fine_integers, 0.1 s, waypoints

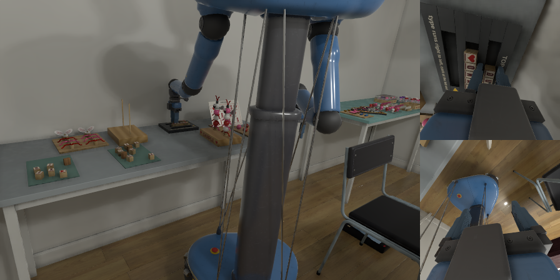R 220 -216 93, 0 0 -100, 0 -100 0, 94. L 611 382 33, -1 -1 -100, 89 46 -1, 32. Base. Camera -1047 319 512, 94 -9 -34, -8 -100 6
21960,-21556,9274,-31399,4,-22,9400,61126,38210,3343,-16312,-26816,120,3210,0,0,0

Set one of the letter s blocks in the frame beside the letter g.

21953,-21559,9329,-31417,0,4,9400,60129,38289,6343,-16379,-26769,49,3210,-46,47,4
